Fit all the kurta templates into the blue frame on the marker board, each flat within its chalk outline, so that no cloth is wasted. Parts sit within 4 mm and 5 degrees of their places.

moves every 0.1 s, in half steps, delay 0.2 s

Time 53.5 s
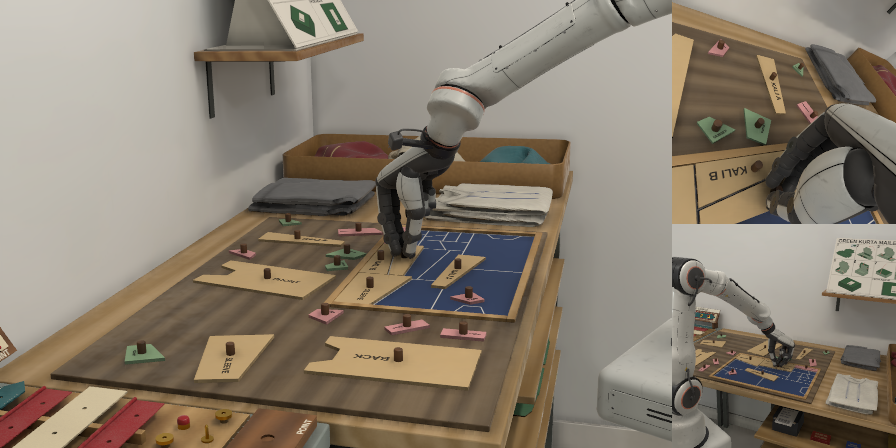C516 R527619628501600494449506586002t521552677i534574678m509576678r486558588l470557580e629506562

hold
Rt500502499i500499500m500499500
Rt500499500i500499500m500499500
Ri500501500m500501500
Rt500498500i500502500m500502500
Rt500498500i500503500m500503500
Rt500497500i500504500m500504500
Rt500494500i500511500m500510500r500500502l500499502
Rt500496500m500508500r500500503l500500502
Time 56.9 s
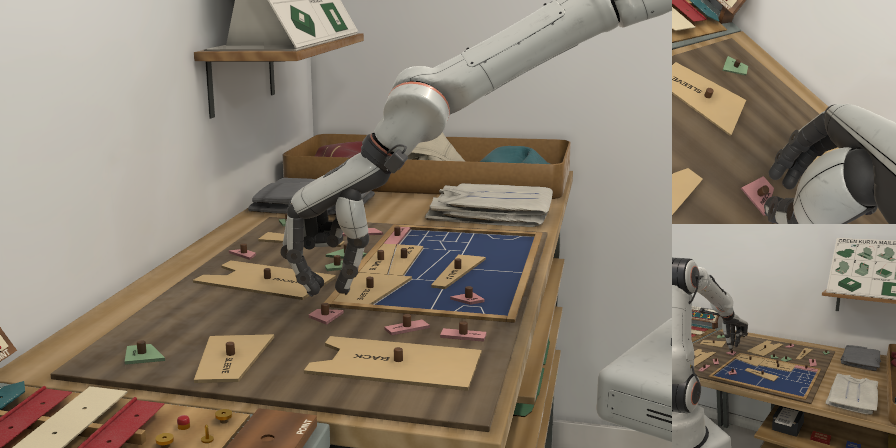C516 R495612563501600502402501521020t521546677i534587678m509587677r486557594l469555585e624507557

R502498501496500501500
hold
hold
hold
R502506501
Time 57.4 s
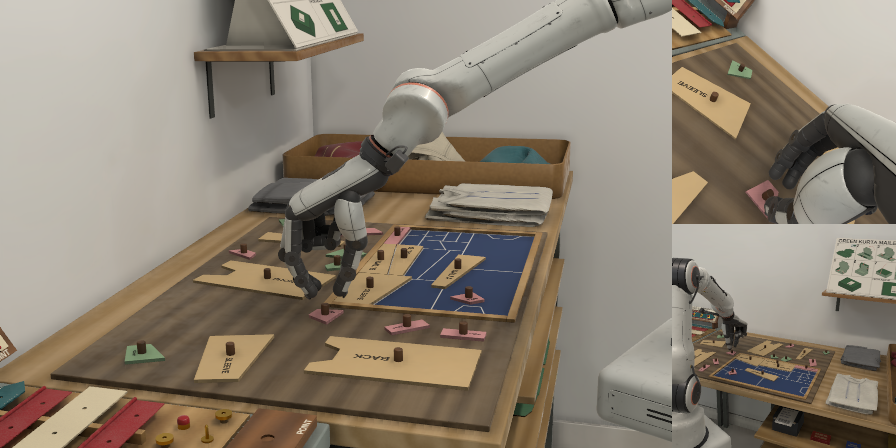C516 R494613563500600500402500520020t521546677i534587678m509587677r486557594l469555585e623507557

R501514502
R500522500
R502524499
R502520501
R502514501
hold
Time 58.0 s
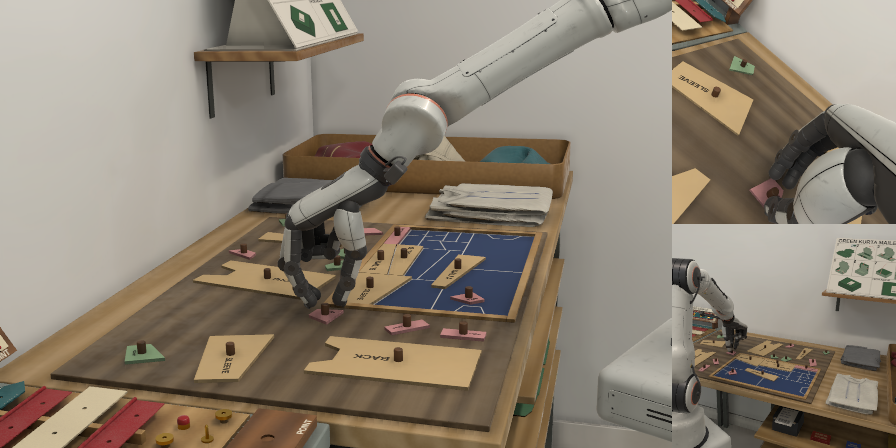C516 R494617563500600500402500520020t521546677i534587678m509587677r486557594l469555585e621507557

hold
hold
hold
Rt500504500i500498500m500498500
Rt500506500i500495500m500496500
hold
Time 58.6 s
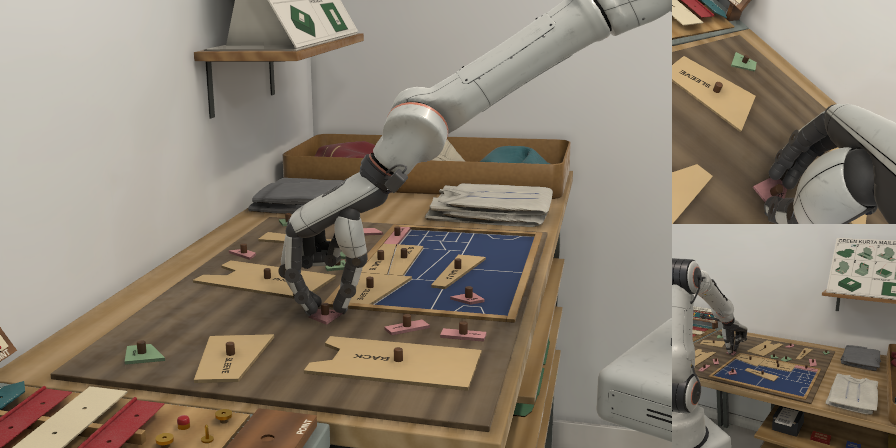C516 R494619563500600500402500520019t521546677i534587678m509587677r486557594l469555585e620508557

Rt500505500i500495500m500496500
Rt500505500i500495500m500496500
Rt500505500i500495500m500496500
Rt500505500i500495500m500496500
Rt500501499i500499499m499500500
